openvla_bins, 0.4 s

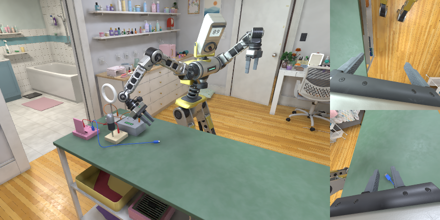R -82 68 1129, 72 69 9, -36 48 -80, 32. L 529 -249 1203, 2 91 42, 69 -31 65, 110. Base. Camera 1485, -2 -91 -42

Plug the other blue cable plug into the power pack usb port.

139 164 150 112 78 104 74 128 128 128 128 128 128 255 128 128 128
